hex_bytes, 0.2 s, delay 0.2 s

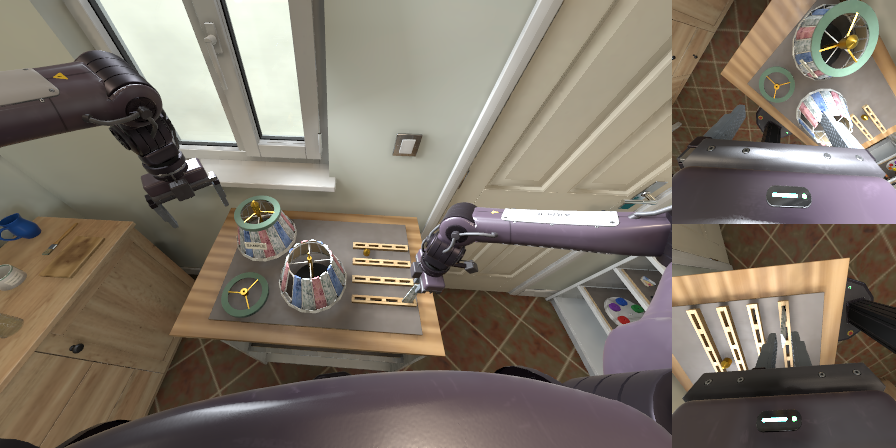R 250 643 277, 0 100 0, -7 0 -100, 20. L -332 408 366, 0 100 0, 81 0 58, 110. Base. Camera 808, 0 78 62, 100 0 0

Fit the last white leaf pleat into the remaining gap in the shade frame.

800800800800800800FFD800800800800800800000800800800
